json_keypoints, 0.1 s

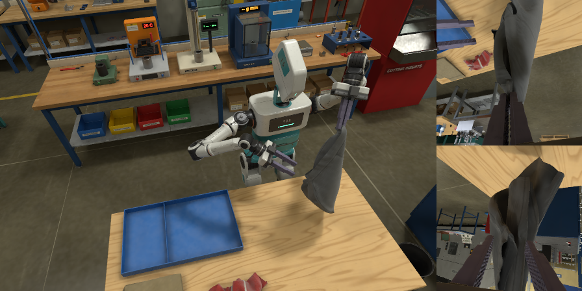R 461 -118 402, 52 74 -43, -82 58 0, 54. L 505 28 660, 50 -36 -79, 37 91 -18, 4. Base. Camera 1170 -635 1386, -69 16 -70, 27 96 -4
{"right": {"points": [398.4, -206.0, 453.5, 491.3, -138.9, 402.2, 431.2, -96.3, 402.1]}, "left": {"points": [445.1, 71.2, 754.3, 509.8, 38.8, 657.9, 500.9, 17.0, 662.2]}, "base": [0.0, 0.0, 0.000]}

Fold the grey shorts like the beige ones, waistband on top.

{"right": {"points": [408.4, -187.8, 448.9, 502.7, -123.8, 396.8, 445.2, -80.0, 396.7]}, "left": {"points": [444.9, 71.7, 754.8, 509.8, 38.8, 658.7, 501.1, 17.7, 662.8]}, "base": [-0.1, 0.0, 0.000]}
